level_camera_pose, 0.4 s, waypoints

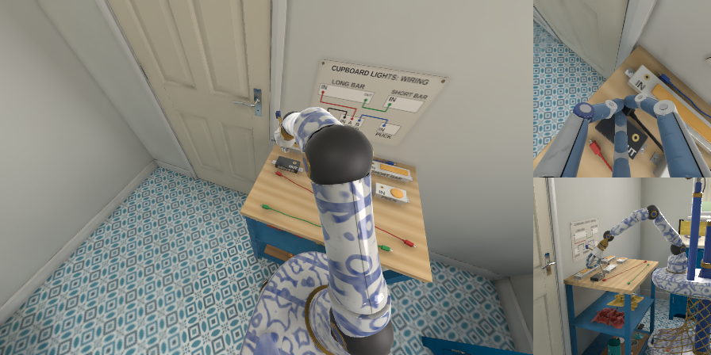R 70 554 611, -5 82 56, 98 14 -11, 5, tips 0 -6 144, 12 5 144, -12 5 145. Base. Camera 659, 0 80 60, 100 0 0
R518639403495582556598514489005t500500500i500500500m500500500 B500500500

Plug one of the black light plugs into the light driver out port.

R524639396516584552596474513000t500502498i490498495m514497493
